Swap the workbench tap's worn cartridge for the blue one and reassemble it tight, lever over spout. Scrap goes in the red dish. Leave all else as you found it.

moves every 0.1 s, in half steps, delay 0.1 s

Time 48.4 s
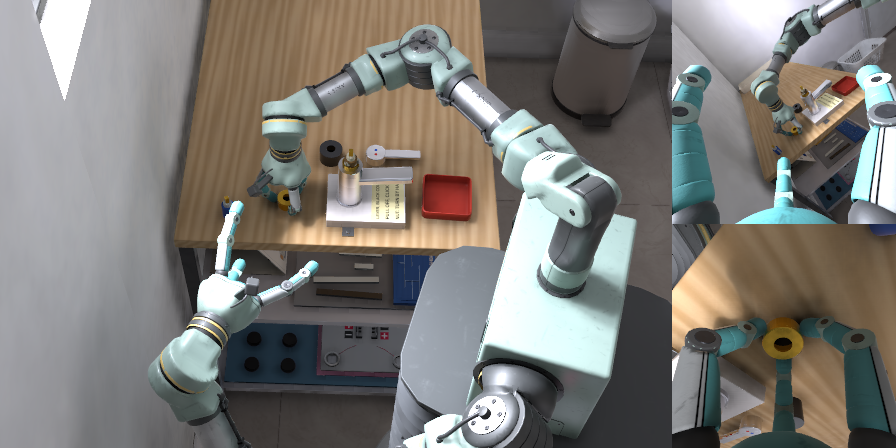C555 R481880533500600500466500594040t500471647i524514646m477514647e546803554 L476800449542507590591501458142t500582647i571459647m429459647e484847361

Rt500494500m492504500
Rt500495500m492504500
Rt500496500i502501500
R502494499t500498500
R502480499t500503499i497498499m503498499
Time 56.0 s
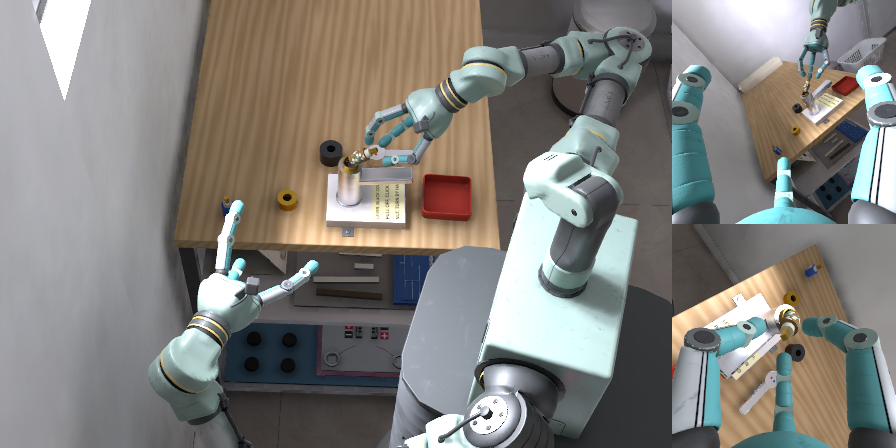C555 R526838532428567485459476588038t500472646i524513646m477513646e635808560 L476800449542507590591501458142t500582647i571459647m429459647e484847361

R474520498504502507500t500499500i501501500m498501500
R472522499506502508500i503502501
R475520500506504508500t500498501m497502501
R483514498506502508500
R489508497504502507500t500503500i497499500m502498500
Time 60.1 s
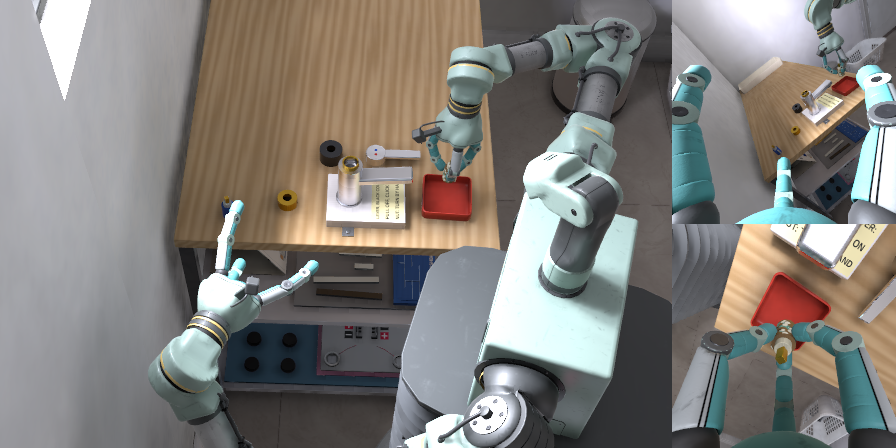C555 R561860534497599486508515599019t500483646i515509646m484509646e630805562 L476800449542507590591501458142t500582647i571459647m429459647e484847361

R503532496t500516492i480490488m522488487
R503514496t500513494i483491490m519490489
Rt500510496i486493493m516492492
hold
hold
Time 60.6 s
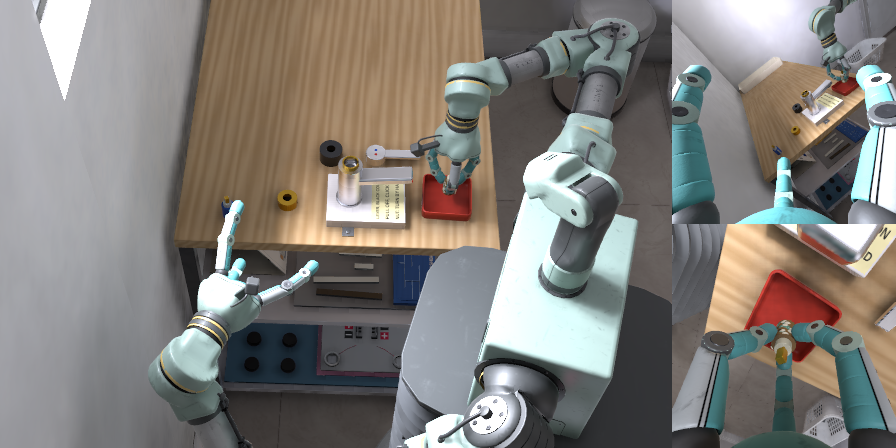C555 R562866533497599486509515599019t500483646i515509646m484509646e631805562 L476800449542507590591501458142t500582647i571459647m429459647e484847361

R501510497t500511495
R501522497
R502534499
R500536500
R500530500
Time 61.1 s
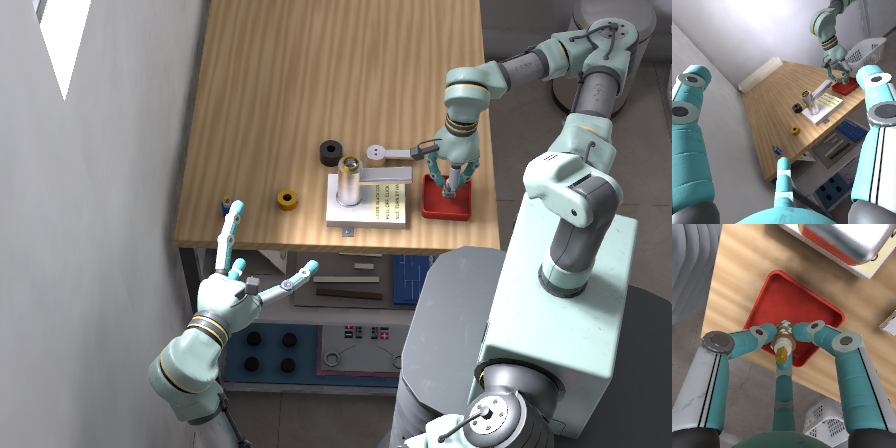C555 R562871533497599486509515599019t500483646i515509646m484509646e630805562 L476800449542507590591501458142t500582647i571459647m429459647e484847361

R501520497t500508497i489495495m512494494
R501510497t500503499i496498498m504498498
R501504497t500499500i501500500m499500500
Rt500498500i502501500m498501500
Rt500497500i503502500m497502500
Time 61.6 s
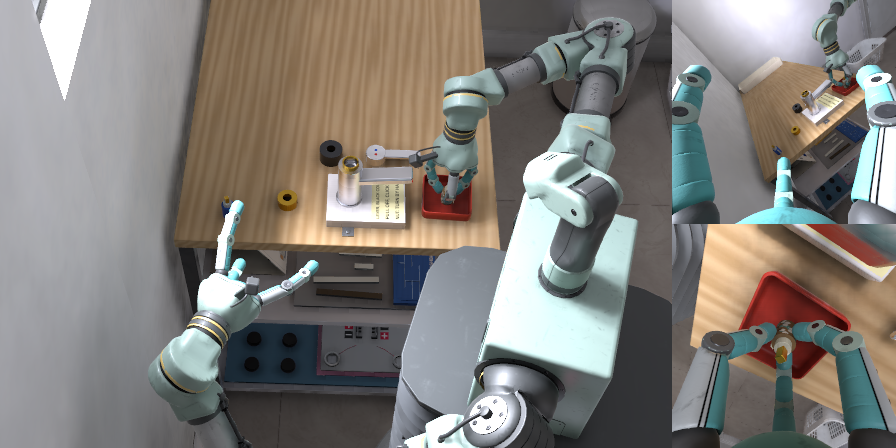C555 R561874533497599486509514599022t500482647i516509646m483510647e630805562 L476800449542507590591501458142t500582647i571459647m429459647e484847361

Rt500496500i503502500m497502500
Rt500494500i505503500m496503500
hold
R503498496t500497500
R503490496
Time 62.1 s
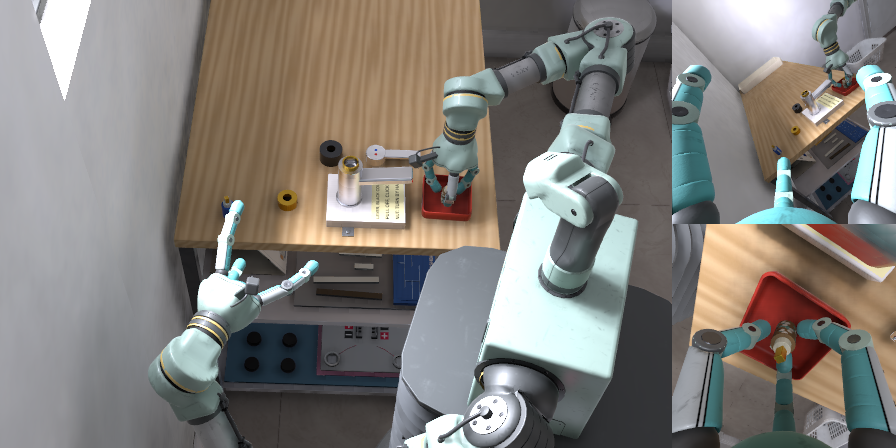C555 R562875534497599486509514599034t500475647i522512646m478513647e630805562 L476800449542507590591501458142t500582647i571459647m429459647e484847361

R501474497500504500500m499500500e504508498
R502456499499512498500
R502444499501526497500
R501436497502538495500
R501434497501546493500
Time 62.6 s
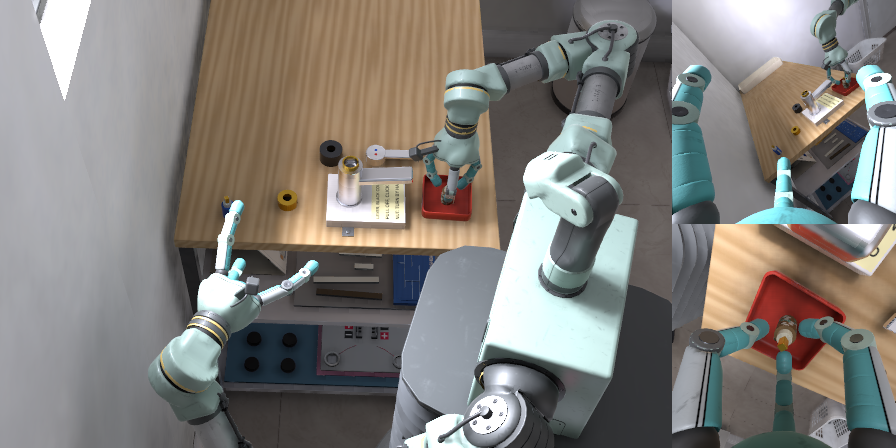C555 R562868534497599486518514597036t500474647i522513646m477513647e631806562 L476800449542507590591501458142t500582647i571459647m429459647e484847361

R496432497501548493500
R489434497501548493500
R475438495503548492500
R456440494503548492500
R438446494502548495500
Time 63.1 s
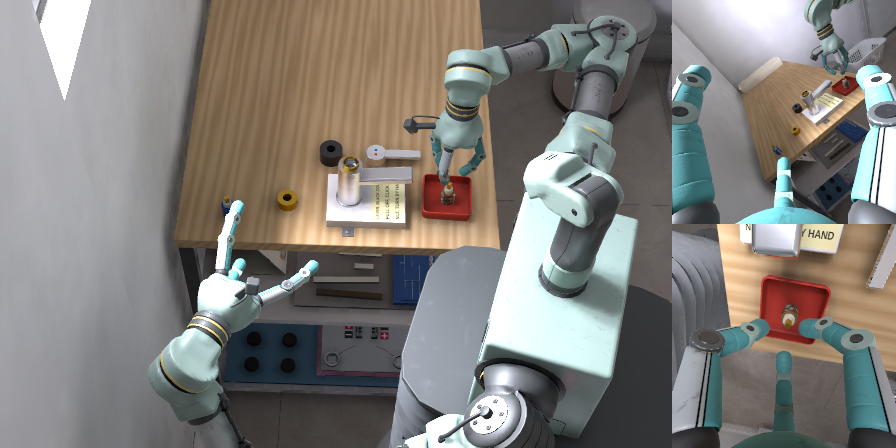C555 R559855533497599488551512585036t500474647i522513646m477513647e625802564 L476800449542507590591501458142t500582647i571459647m429459647e484847361

R424452493502548495500
R418460491502548495500
R414466491502548495500
R411472490502548495500e399448510
R411476490501548497500e403454504
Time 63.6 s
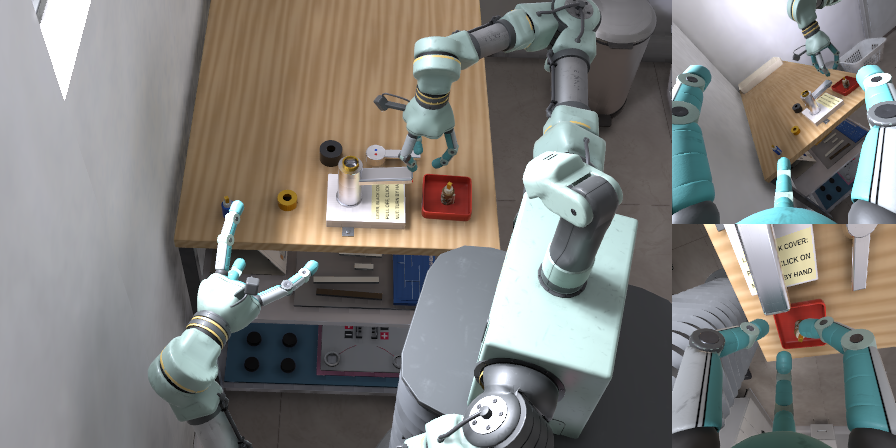C555 R542846532498600490578507562036t500474647i522513646m477513647e604793568 L475800449542507590591501458142t500582647i571459647m429459647e484847361

R409480491503548496500
R409482491503548496500
R409486491503548496500
R409490491501548497500
R409492490501548497500
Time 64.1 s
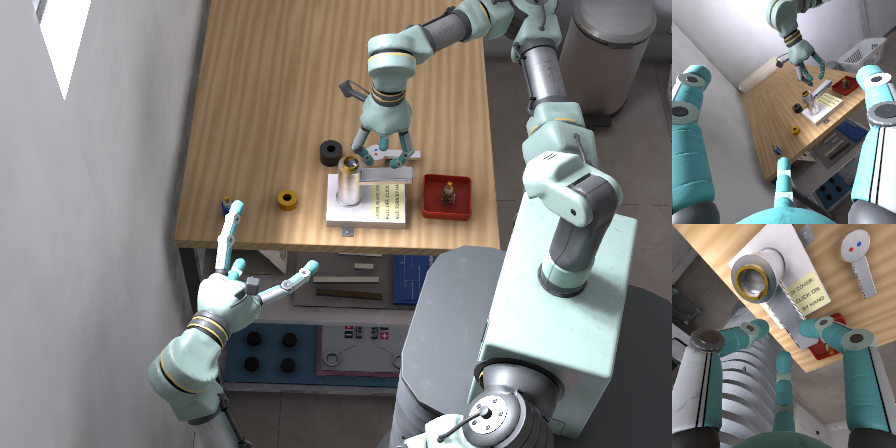C555 R523843530499600492595503532036t500474647i522513646m477513647e584785567 L476800449542507590591501458142t500582647i571459647m429459647e484847361

R409494490503548496500
R409494490504548498500
R408496492504548498500
R408500492502548499500
R408502492502548499500
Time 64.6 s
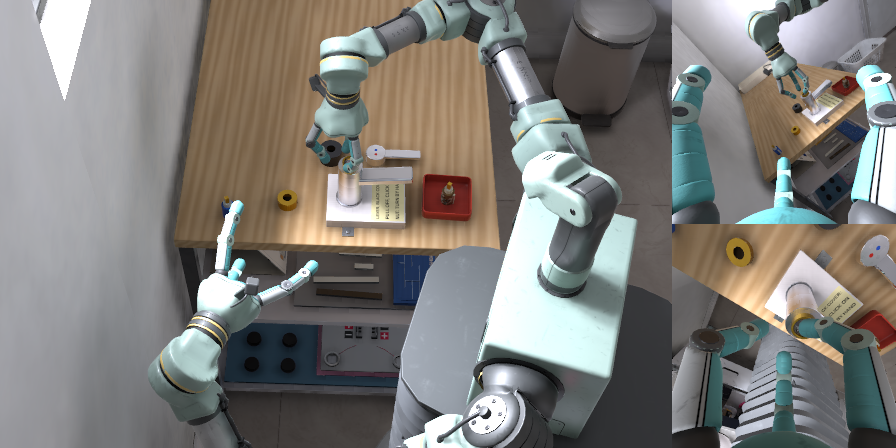C555 R503842529499600494600501497036t500474647i522513646m477513647e565783562 L475800449542507590591501458142t500582647i571459647m429459647e484847361

R409504491504548498500
R409506491504548498500
R409508491504548498500
R409512491502548499500
R409514491502548499500
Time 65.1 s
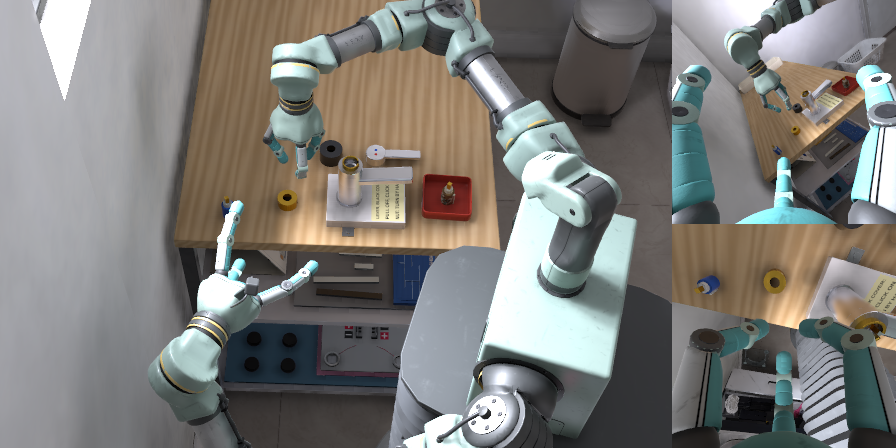C555 R483844527500600496593499462036t500474647i522513646m477513647e548784553 L475800449542507590591501458142t500582647i571459647m429459647e484847361

R412518492502548499500
R412522492504548500500
R414528491504548500500
R418534491504548500500
R424540493503548501500
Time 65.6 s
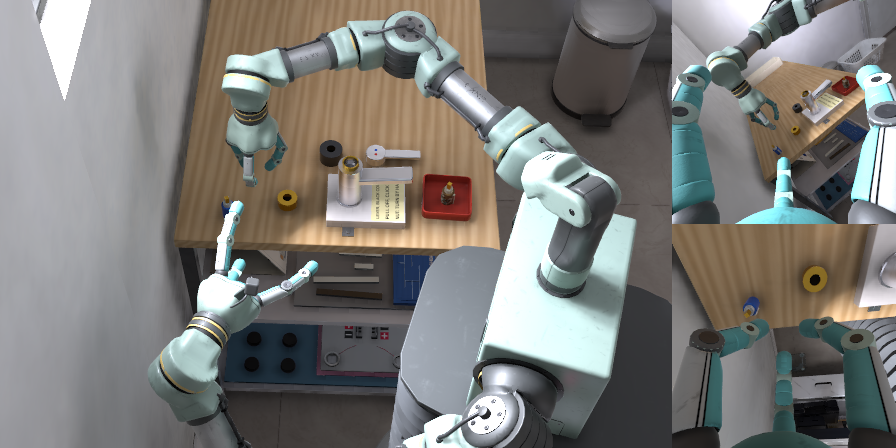C555 R464849526500600498573498432036t500474647i522513646m477513647e531788541 L475800449542507590591501458142t500582647i571459647m429459647e484847361

R435548493503548501500
R452552496503548501500
R471552497503542501500
R487546498503532501500
R497534499501520502500
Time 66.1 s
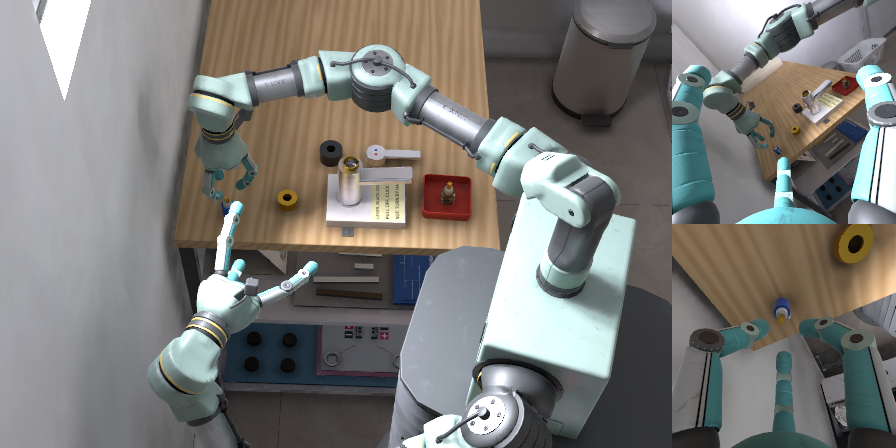C555 R452860525501600499546499411036t500474647i522513646m477513647e522796531 L475800449542507590591501458142t500582647i571459647m429459647e484847361

R502520499501510502500
hold
hold
hold
hold
hold
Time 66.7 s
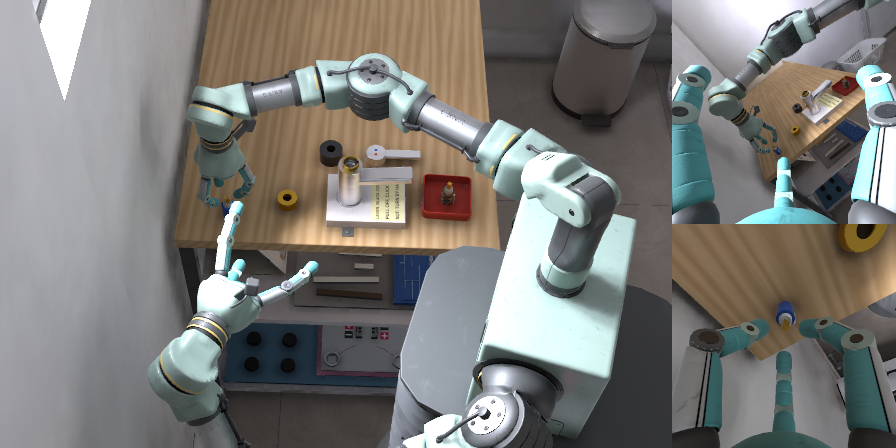C555 R452864525500600500541500409036t500474647i522513646m477513647e522798531 L475800449542507590591501458142t500582647i571459647m429459647e484847361

hold
R504498500
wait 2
R508506503
R512518505
R512536505
R508548503500502500500
R504546500
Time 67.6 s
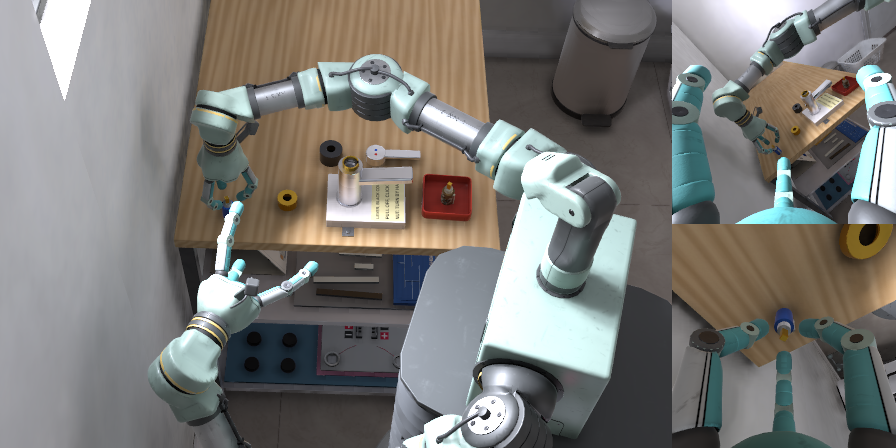C555 R453869526500600500540500409036t500474647i522513646m477513647e523801533 L476800449542507590591501458142t500582647i571459647m429459647e484847361

R504536498t500504500i497499500m504498500
R504520498t500505500i497498500
R504510498t500505500i497498501m504497500
Rt500505500i497498500m504497500
R502500499t500505500i496498500m504497500
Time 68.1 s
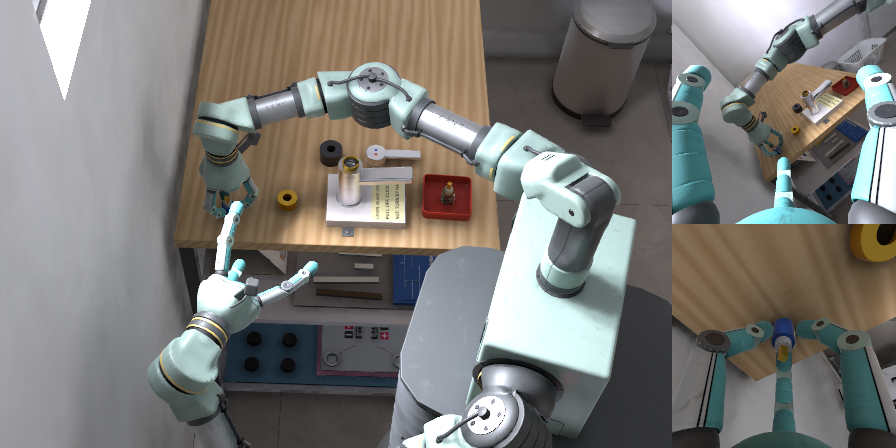C555 R453875526500600500540500408026t500480647i519511647m482510647e523804532 L475800449542507590591501458142t500582647i571459647m429459647e484847361

Rt500505500i495497500m505498500
Rt500499500m500500499
Rt500499499i498499500m500500499
Rt500508497i493496496m509494496
R504490498500498500500t500514495i488493493m516491493
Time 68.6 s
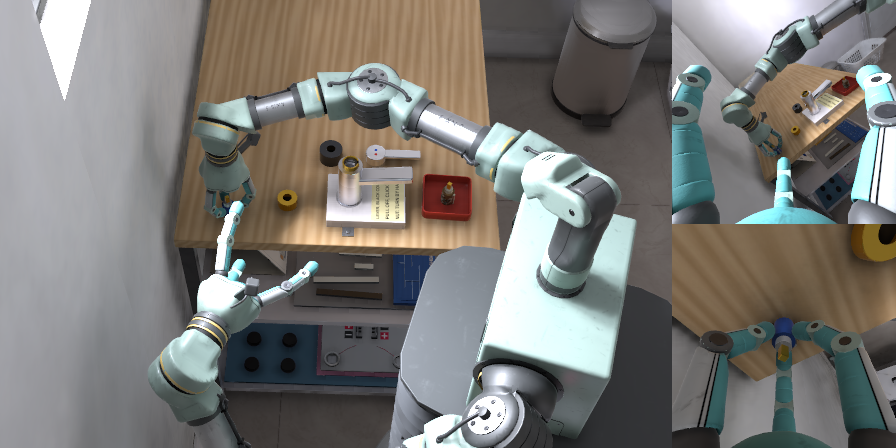C555 R453875526500600500540500408021t500482646i515509647m483510647e523804532 L475800449542507590591501458142t500582647i571459647m429459647e484847361

R504476500t500514494i487492492m516490492
R506452499500490500500
R507428501500476500500i487493493
R519410501500464500500
R535398502500458500500
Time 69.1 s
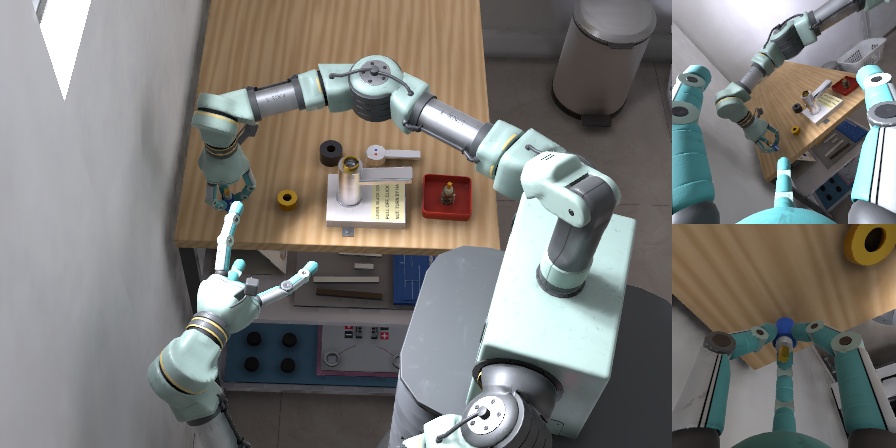C555 R454865526500600500550500413019t500484646i515509646m484510647e524798534 L475800449542507590591501458142t500582647i571459647m429459647e484847361

R556398504500458500500
R574404506500456500500
R589416510499456498500
R599426509501456497500
R607438509501456497500t500513493i485491491m516488490
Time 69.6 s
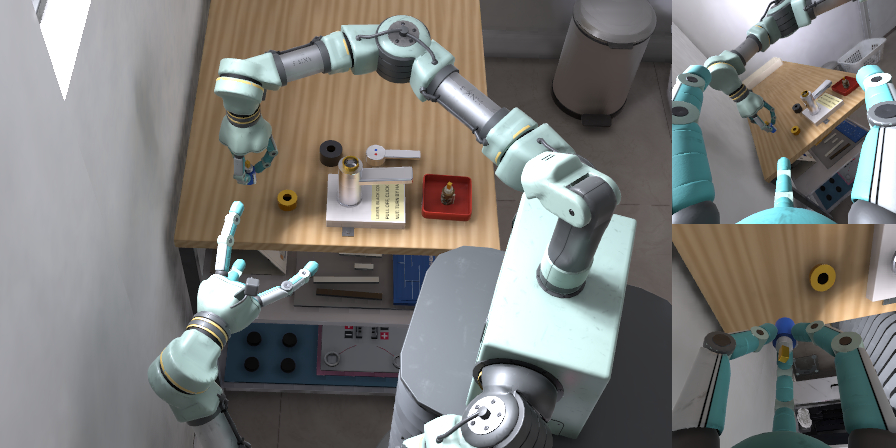C555 R468846528500600500575500434019t500484646i515509646m484510647e537785546 L476800449542507590591501458142t500582647i571459647m429459647e484847361

R613446508499456498500t500515493i483490490m518486489
R616456509499456498500t500516492i481489489m520485487
R618462510499456498500
R619472512500456500500
R621480511499458498500i482490489
